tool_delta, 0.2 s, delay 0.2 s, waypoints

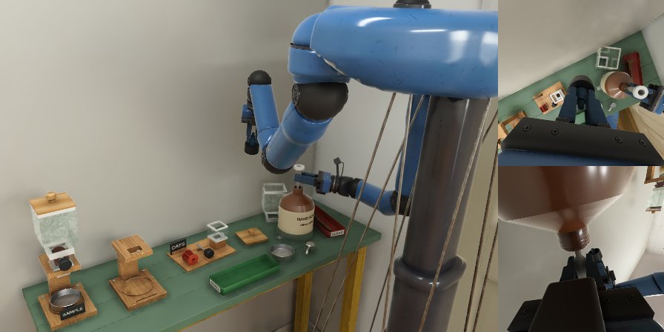R 203 600 1518, -98 -12 18, -18 -1 -98, 20. L 26 447 1498, -7 96 26, 100 7 1, 20. Base. Camera 841, 1 35 94, 100 -3 0

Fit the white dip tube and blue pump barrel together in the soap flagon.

R520499497500501499480 L507597521494489518480 B500501500
